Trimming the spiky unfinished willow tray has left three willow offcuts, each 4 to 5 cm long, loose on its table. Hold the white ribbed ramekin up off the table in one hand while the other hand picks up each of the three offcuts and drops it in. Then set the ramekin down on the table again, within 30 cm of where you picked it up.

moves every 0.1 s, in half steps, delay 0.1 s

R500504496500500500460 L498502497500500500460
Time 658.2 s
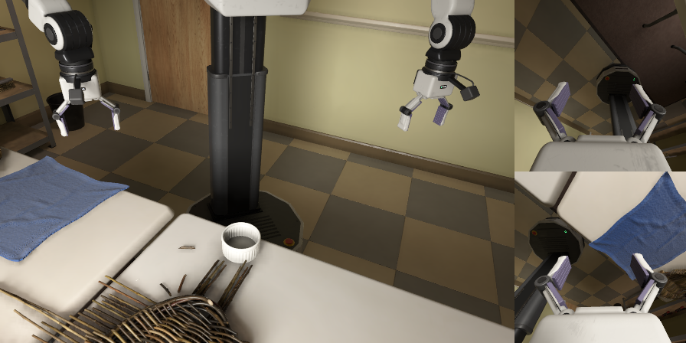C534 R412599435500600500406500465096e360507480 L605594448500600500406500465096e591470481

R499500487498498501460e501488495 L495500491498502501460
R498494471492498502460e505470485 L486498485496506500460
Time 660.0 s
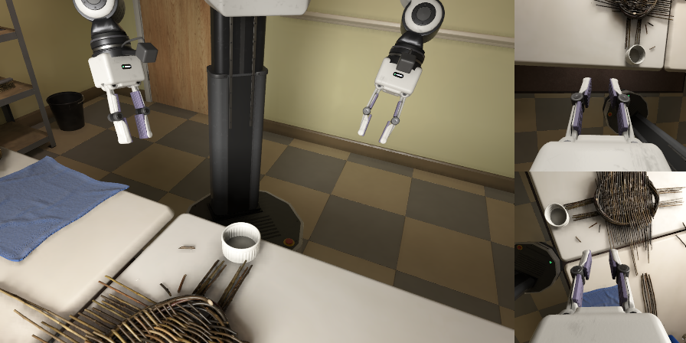C534 R456576395526591467446486417030e416460443 L559577405466586462413487547030e564472475

R609504518508460490500 L433478436476534510500
R600510521508462498500 L432478434476534510500
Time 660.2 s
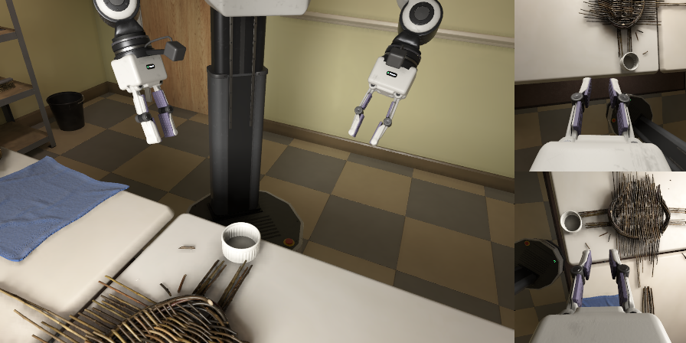C534 R467576397533591474457489410030e427459440 L553575400460582459419488557030e563475474

R591518527508464502500 L432478434477534509500
R587522531509464504500 L433478436476532507500
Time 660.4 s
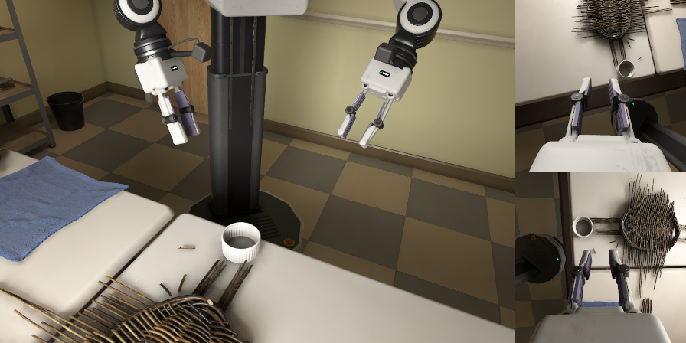C534 R477578400534592480468491406030e439458439 L546573394453578458426491567030e562479473

R585526540510464505500 L435478439477532509500
R585530547510464505500 L437480442479530508500
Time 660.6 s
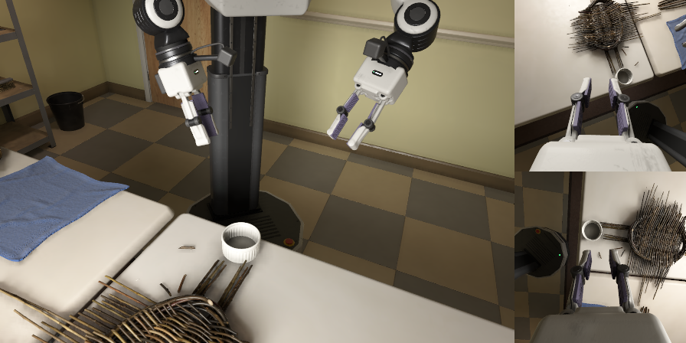C534 R485580404534593487480494402030e451459438 L540570388447573458434495575030e561483472

R574530549512468504500 L449484451483526506500
R556526538509476504500 L464490463487518506500
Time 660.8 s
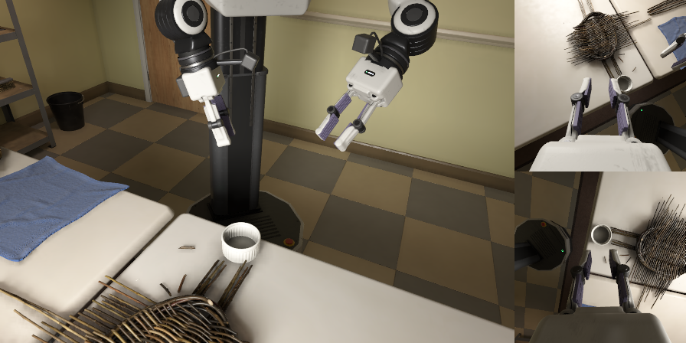C534 R493583410533594494491497400030e462461439 L535568383442570459441498581030e560489470

R532516522505486501500 L478496476491510505500
R511508507 L490502487497504502500
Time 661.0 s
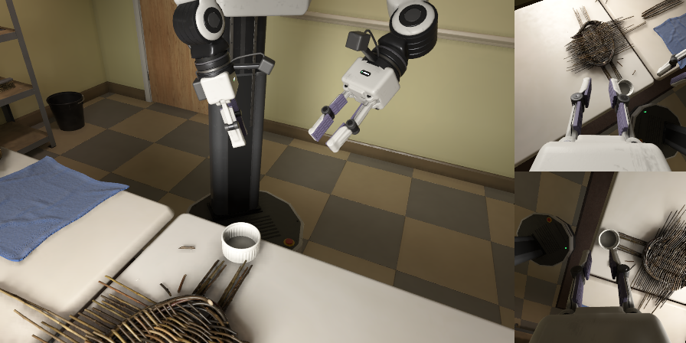C534 R498585413532595498497499400030e467462440 L532567381439568459444499583030e561492470

R500502500502498499500
R496502498
